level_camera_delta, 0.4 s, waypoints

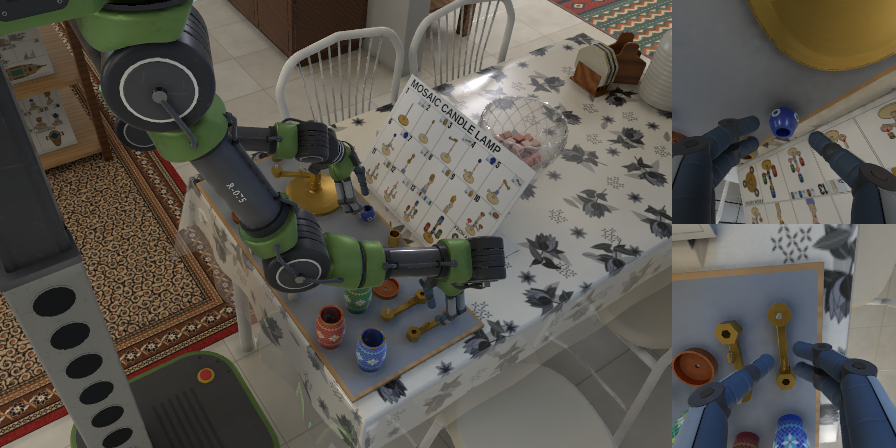R 245 1054 782, 0 100 0, 56 0 -83, 18, tips 0 -18 146, 12 17 147, -12 17 146. L 95 1059 1103, 43 89 -14, 31 0 95, 49, tips 0 34 146, 12 -32 147, -12 -32 146. Base. Camera 1892, 2 72 69, 100 -3 0

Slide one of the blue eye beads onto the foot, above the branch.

R500500500500500500501t500501500i500500500m500500500 L517533495500499500501t500500500i500500500m500500500 B500500500
